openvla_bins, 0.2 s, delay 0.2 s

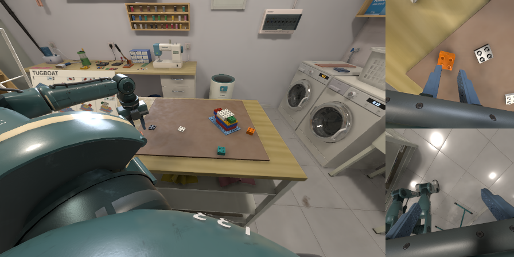R 485 293 13, 0 75 66, 71 47 -53, 110. L -248 -1 598, 0 76 65, 83 -37 43, 30. Base. Head 45 41. Camera 458, 0 -75 -66

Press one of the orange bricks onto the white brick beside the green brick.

128 128 128 128 128 128 255 128 128 128 128 128 128 69 128 128 128 128 128
